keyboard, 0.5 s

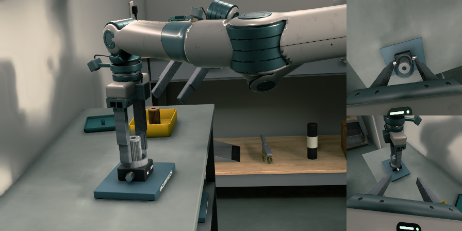R -33 352 1382, -58 65 -49, -65 0 76, 89. L -119 437 1228, 0 100 0, 35 0 94, 77. Camera 520, -2 28 96, 100 7 0

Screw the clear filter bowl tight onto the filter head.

L> r19 w1 z7
